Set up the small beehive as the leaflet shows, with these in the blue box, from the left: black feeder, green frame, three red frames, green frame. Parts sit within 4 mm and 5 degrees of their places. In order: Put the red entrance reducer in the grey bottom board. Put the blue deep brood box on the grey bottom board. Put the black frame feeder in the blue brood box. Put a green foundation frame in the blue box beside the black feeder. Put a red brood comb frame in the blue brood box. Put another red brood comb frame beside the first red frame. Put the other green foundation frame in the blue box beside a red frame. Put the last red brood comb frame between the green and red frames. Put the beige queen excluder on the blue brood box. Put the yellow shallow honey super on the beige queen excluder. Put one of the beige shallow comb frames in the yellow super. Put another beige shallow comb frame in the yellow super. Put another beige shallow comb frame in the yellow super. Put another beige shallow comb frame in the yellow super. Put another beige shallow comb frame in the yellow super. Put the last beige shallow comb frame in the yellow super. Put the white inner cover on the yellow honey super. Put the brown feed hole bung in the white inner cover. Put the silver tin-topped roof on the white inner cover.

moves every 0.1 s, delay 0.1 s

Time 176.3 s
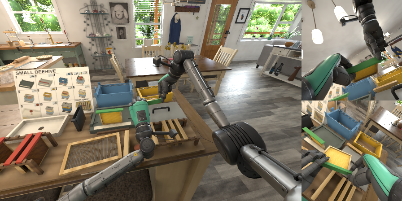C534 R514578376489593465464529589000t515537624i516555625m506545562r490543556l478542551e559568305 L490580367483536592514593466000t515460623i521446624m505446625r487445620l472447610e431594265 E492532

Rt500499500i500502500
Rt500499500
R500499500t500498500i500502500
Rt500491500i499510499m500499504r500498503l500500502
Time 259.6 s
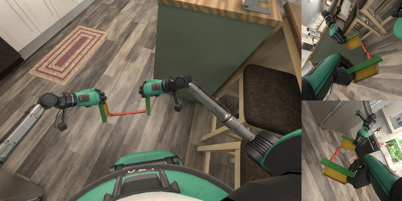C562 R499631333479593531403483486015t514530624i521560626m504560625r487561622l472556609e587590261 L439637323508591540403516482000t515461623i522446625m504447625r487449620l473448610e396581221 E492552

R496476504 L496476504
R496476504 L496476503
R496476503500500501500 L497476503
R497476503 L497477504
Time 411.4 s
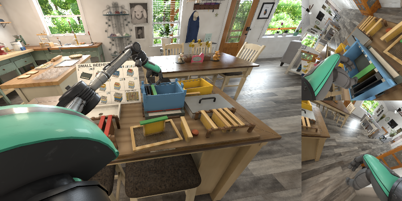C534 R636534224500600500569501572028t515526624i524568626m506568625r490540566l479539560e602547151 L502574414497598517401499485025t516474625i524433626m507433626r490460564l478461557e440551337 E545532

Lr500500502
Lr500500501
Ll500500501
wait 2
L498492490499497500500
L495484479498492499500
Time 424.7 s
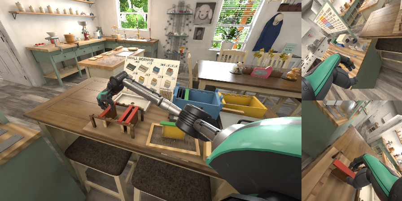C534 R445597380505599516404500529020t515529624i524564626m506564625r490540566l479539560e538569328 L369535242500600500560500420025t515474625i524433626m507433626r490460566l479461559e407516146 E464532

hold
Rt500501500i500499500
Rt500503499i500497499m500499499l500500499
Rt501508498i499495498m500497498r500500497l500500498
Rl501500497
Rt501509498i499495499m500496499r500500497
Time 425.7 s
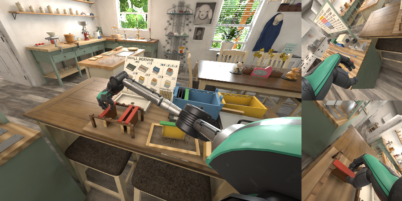C534 R445597380505599516404500529016t515530624i524561626m506562625r490540560l479539555e538569328 L369535242500600500560500420025t515474625i524433626m507433626r490460566l479461559e407516146 E464532

R500498500
R500491500r500501497l500501498
R500483500
R500477500
R500474500r499501499l500501499
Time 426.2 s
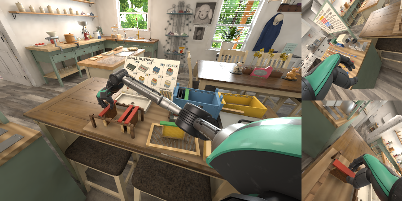C534 R445592380505599516404500529016t515530624i524561626m506562625r491540557l479540553e537567329 L369535242500600500560500420025t515474625i524433626m507433626r490460566l479461559e407516146 E464532

R500474499
R500473500
R500474500r500502499l500501499e498486505
R500474500
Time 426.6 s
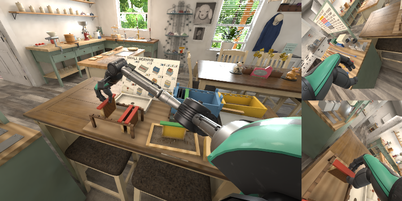C534 R445581380505599516404500529016t515530624i524561626m506562625r490541557l478541552e536562331 L369535242500600500560500420025t515474625i524433626m507433626r490460566l479461559e407516146 E464532

R500474500
R500473500
R500473500
R500475500
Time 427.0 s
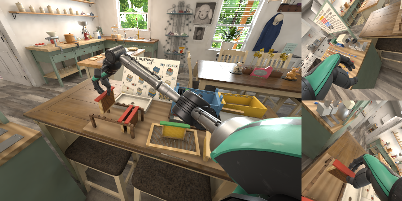C534 R445569379505599516404500529016t515530624i524561626m506562625r490543556l478542551e534557332 L369535242500600500560500420025t515474625i524433626m507433626r490460566l479461559e407516146 E464532

R500480500
R500485500
R500492500
hold
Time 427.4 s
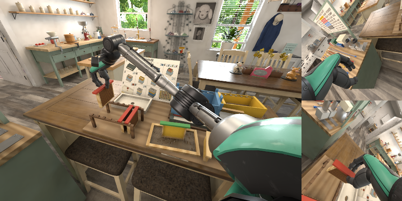C534 R445562379505599516404500529016t515530624i524561626m506562625r490543556l478542551e532553333 L369535242500600500560500420025t515474625i524433626m507433626r490460566l479461559e407516146 E464532

hold
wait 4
B497498500
B490493499
R502499499500500501500 B479486497
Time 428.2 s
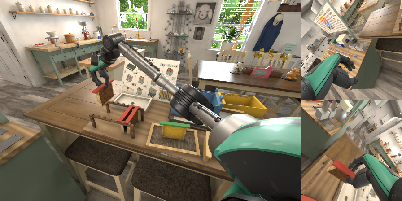C534 R445562379506599516404501529016t515530624i524561626m506562625r490543556l478542551e534553332 L370536241501600500560499420025t515474625i524433626m507433626r490460566l479461559e409516146 E464532

B470480496
B464475495
B462474495
R501499500 B464476495
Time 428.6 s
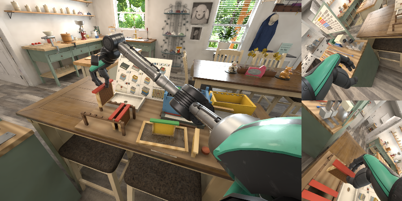C534 R445562379505599516404500529016t515530624i524561626m506562625r490543556l478542551e534554332 L369535242500600500560500420025t515474625i524433626m507433626r490460566l479461559e409516146 E464532

B470480496
B479486497
B490493498
hold
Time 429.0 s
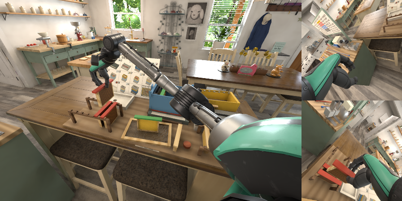C534 R444561380504599517404499529016t515530624i524561626m506562625r490543556l478542551e531554333 L369535242500600500560500420025t515474625i524433626m507433626r490460566l479461559e406516147 E464532

hold
hold
hold
hold
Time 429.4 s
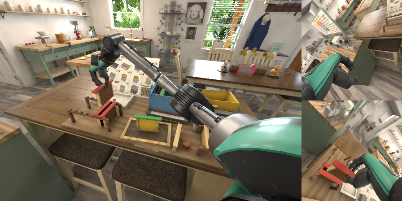C534 R445562379505599516404500529016t515530624i524561626m506562625r490543556l478542551e533553332 L370535241501600500560499420025t515474625i524433626m507433626r490460566l479461559e408516146 E464532

R513494502
R523490507
R535486512
R544483514
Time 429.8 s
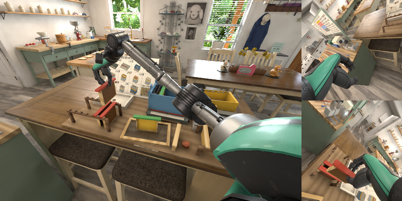C534 R451559381504599517404499529016t515530624i524561626m506562625r490543556l478542551e538553334 L369535242500600500560500420025t515474625i524433626m507433626r490460566l479461559e407516146 E464532

R549480514
R549479513
R548479514500499500500
R548480515
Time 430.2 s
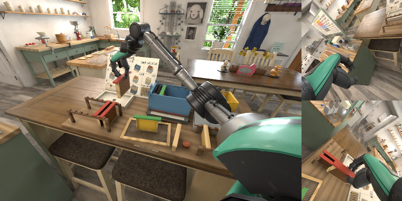C534 R472551388504598517404499529016t515530624i524561626m506562625r490543556l478542551e550551334 L369535242500600500560500420025t515474625i524433626m507433626r490460566l479461559e407516146 E464532

R549484515
R550489515499500499500
R551498515
R551505515
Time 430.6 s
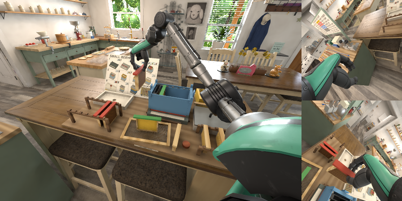C534 R493545394504599517404499528016t515530624i524561626m506562625r490543556l478542551e561548333 L369535242500600500560500420025t515474625i524433626m507433626r490460566l479461559e407516146 E464532

R550510515
R550513514
R550514514500499499500
R549513515
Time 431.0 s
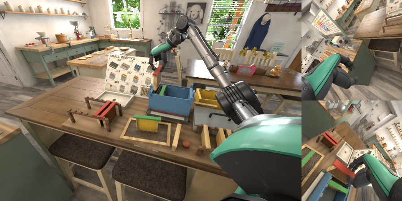C534 R515550401504599517404499527016t515530624i524561626m506562625r490543556l478542551e572549329 L369535242500600500560500420025t515474625i524433626m507433626r490460566l479461559e407516146 E464532

R546513514
R542512512
R531508509
R519505505
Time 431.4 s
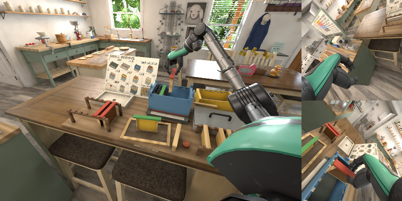C534 R534556407504599517404499527016t515530624i524561626m506562625r490543556l478542551e578549327 L369535242500600500560500420025t515474625i524433626m507433626r490460566l479461559e407516146 E464532

R509502502
hold
hold
hold
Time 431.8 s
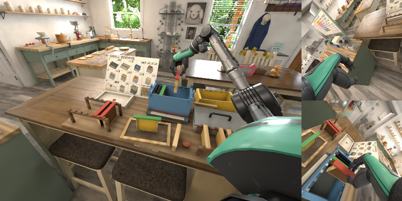C534 R538556408504599517404499526016t515530624i524561626m506562625r490543556l478542551e579548327 L369535242500600500560500420025t515474625i524433626m507433626r490460566l479461559e407516146 E464532

hold
R498506502e502499499
R496513503501501501500
R497522503
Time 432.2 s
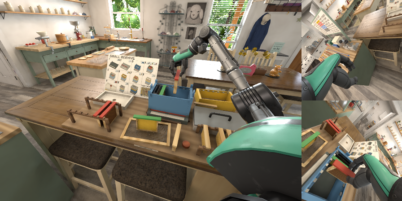C534 R537559409504598517404499527016t515530624i524561626m506562625r490543556l478542551e580549326 L369535242500600500560500420025t515474625i524433626m507433626r490460566l479461559e407516146 E464532

R499529501
R500534500
R500536499
R500532500
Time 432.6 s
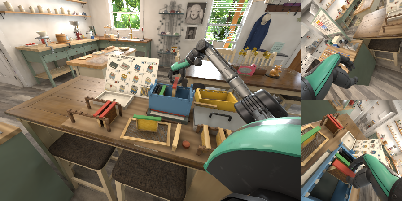C534 R536574409504598517404499528016t515530624i524561626m506562625r490543556l478542551e583553323 L369535242500600500560500420025t515474625i524433626m507433626r490460566l479461559e407516146 E464532

R501525500
R500518500
R500512500
R500506499
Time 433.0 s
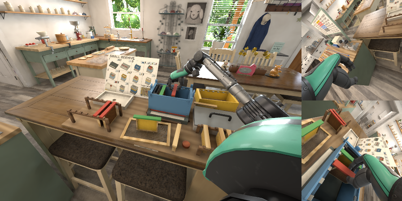C534 R536582409503598517404498528016t515530624i524561626m506562625r490543556l478542551e585556321 L369535242500600500560500420025t515474625i524433626m507433626r490460566l479461559e407516146 E464532

hold
hold
R500499500
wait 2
R500500500500499500500
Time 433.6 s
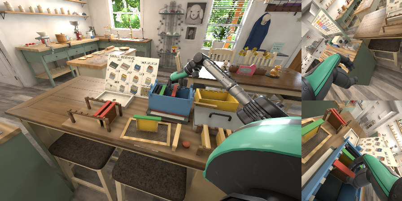C534 R536583409503598517404498528016t515530624i524561626m506562625r490543556l478542551e585556321 L369535242500600500560500420025t515474625i524433626m507433626r490460566l479461559e407516146 E464532

R499501500500498500500
hold
R500500500
hold
hold
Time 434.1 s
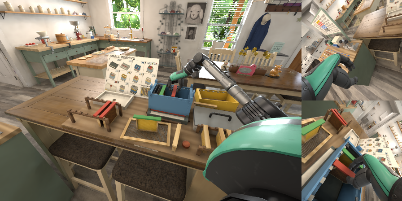C534 R536583409503598517403498526016t515530624i524561626m506562625r490543556l478542551e584556321 L369535242500600500560500420025t515474625i524433626m507433626r490460566l479461559e407516146 E464532

hold
R500499500500501500500
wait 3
R500503499
R500506499
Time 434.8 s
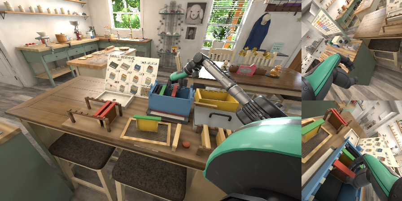C534 R536583409503598517404498527016t515530624i524561626m506562625r490543556l478542551e585556321 L369535242500600500560500420025t515474625i524433626m507433626r490460566l479461559e407516146 E464532

R500504500
R500501500
hold
hold
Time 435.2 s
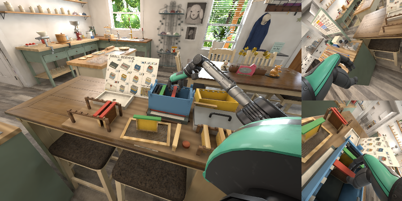C534 R536585409503598517404498527016t515530624i524561626m506562625r490543556l478542551e585557321 L369535242500600500560500420025t515474625i524433626m507433626r490460566l479461559e407516146 E464532

Rt500506498i500497499m500497499
Rt500502500i500499500m500499500
Rt500499500i500501500m500501500
Rt500499500i500501500m500501500
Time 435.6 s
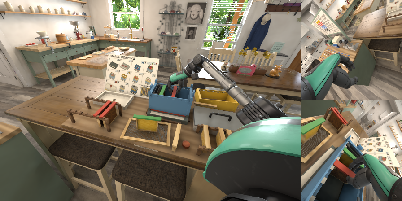C534 R536585409503598517404498527018t515529625i524562626m506562626r490543556l478542551e585557321 L369535242500600500560500420025t515474625i524433626m507433626r490460566l479461559e407516146 E464532

Rt500498500i500502500m500502500
Rt500498500i500503500m500503500
Rt500497500i500504500m500504500
Rt500499500i500504500r500498502l500499501
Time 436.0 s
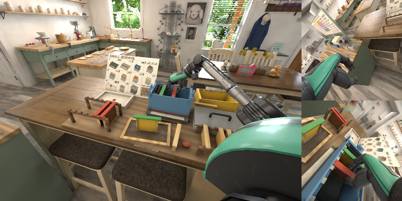C534 R536585409503598517404498527023t515527625i524565626m506565626r490543556l478542551e585557321 L369535242500600500560500420025t515474625i524433626m507433626r490460566l479461559e407516146 E464532

Rr500497504l501498505
Rr500498506l500499503
Rl501498506
hold
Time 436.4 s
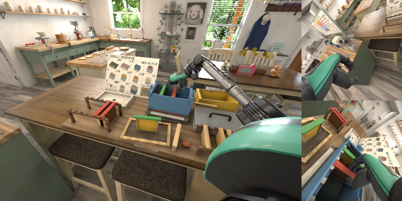C534 R536585409503598517404498527026t515527625i524567626m506567626r490540561l478540555e585557321 L369535242500600500560500420025t515474625i524433626m507433626r490460566l479461559e407516146 E464532

Rr500500502
R500499500r500500502l500500502
Rr500500502
R500498500r500500502
R500496500r500500502
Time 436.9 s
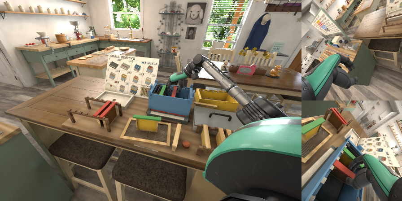C534 R536585409503598517404498527026t515527625i524567626m506567626r490540564l478539559e585557321 L369535242500600500560500420025t515474625i524433626m507433626r490460566l479461559e407516146 E464532

R500489500
R500481500
R500480500
R500484500
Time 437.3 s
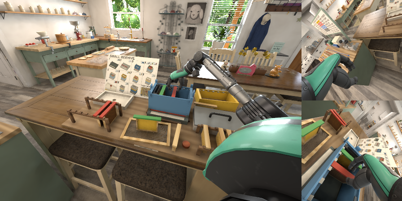C534 R536579409503598518404498527026t515527625i524567626m506567626r490540566l478539559e584555322 L369535242500600500560500420025t515474625i524433626m507433626r490460566l479461559e407516146 E464532

R500492500
hold
hold
hold
R500499500
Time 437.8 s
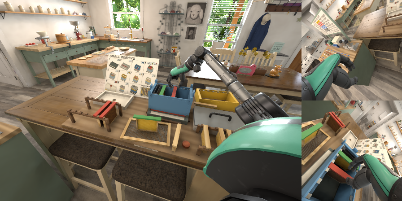C534 R536576409503598517404498527026t515527625i524567626m506567626r490540566l478539559e583554323 L369535242500600500560500420025t515474625i524433626m507433626r490460566l479461559e407516146 E464532

hold
hold
hold
R489497497499500500500t500501500i500499500m500499500
R476493493
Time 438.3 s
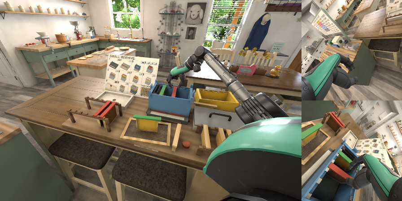C534 R536576409503598517404499527026t515527625i524567626m506567626r490540566l478539559e583554323 L369535242500600500560500420025t515474625i524433626m507433626r490460566l479461559e407516146 E464532

R463490490498500500500
R455487488498500501500
R451486486497500501500
R451487486497500501500
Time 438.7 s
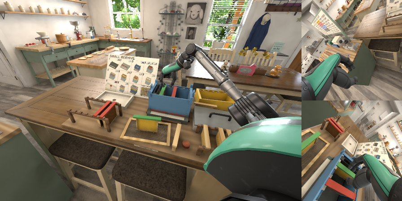C534 R519571404503599514404499527024t515527625i524566626m506566626r490540566l478539559e576556326 L369535242500600500560500420025t515474625i524433626m507433626r490460566l479461559e407516146 E464532

R451487487498500501500
R451487487498500501500
R451489487497500501500
R451493486
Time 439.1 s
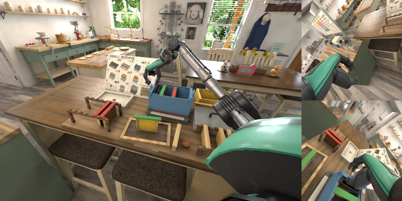C534 R498566398502599510404499527024t515527625i524566626m506566626r490540566l478539559e563556331 L369535242500600500560500420025t515474625i524433626m507433626r490460566l479461559e407516146 E464532

R451502486498500501500e474500506
R451510487498500501500
R453517488498500501500
R455522488498500501500
